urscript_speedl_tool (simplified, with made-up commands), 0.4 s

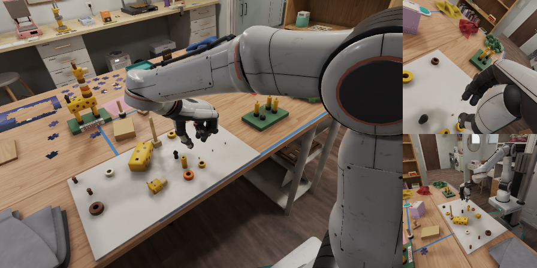R -53 483 577, 2 100 4, 70 -5 71, 27, tips 21 42 177, 34 91 178, 9 90 178, -14 57 94, -30 55 85. Base. Camera 586, -4 63 78, 100 7 0

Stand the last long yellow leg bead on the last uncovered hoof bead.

speedl(in_tool([0.015, -0.110, 0.033, 0.00, 0.00, 0.01]), a=5)
rq_move(204)
set_thumb([0.000, 0.000, 0.000])
set_index([0.000, 0.000, 0.000])
set_middle([0.000, 0.000, 0.000])
set_ring([0.000, 0.000, 0.000])
set_little([0.000, 0.000, 0.000])
set_base([0.000, 0.000, 0.000])
